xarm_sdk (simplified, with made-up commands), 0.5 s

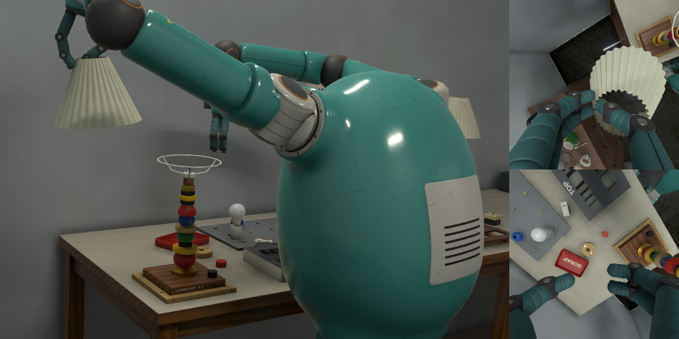R 470 -28 282, 1 0 -100, -68 73 -1, 39, tips 0 -32 131, 12 24 131, -12 24 130. L 391 424 502, 13 17 -98, -61 -76 -22, 0, tips 0 8 145, 12 -7 147, -12 -6 147. Base. Camera -885 1181 601, 70 -69 -19, -69 -72 7
right.set_servo_cartesian([470.0, -28.0, 281.9, -179.7, 0.6, -137.3])
right.set_gripper_position(261)
right.move_thumb(0.0, -32.2, 131.3)
right.move_index(11.5, 23.5, 130.7)
right.move_middle(-11.5, 23.5, 130.5)
left.set_servo_cartesian([390.5, 423.5, 501.9, -167.6, 0.4, -38.6])
left.set_gripper_position(0)
left.move_thumb(0.0, 8.2, 144.9)
left.move_index(11.5, -6.5, 146.6)
left.move_middle(-11.5, -6.2, 146.6)
base.move(0.0, 0.0, 0.0)

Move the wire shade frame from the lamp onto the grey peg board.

right.set_servo_cartesian([433.4, 37.1, 323.3, -179.7, 0.6, -134.5])
right.set_gripper_position(196)
right.move_thumb(0.0, -24.2, 129.6)
right.move_index(11.5, 23.2, 130.7)
right.move_middle(-11.5, 23.0, 130.7)
left.set_servo_cartesian([390.5, 423.7, 502.2, -167.6, 0.3, -38.7])
left.move_thumb(0.0, 0.9, 141.6)
left.move_index(11.5, -1.9, 144.6)
left.move_middle(-11.5, -0.6, 144.3)
base.move(-0.1, 0.0, 0.0)
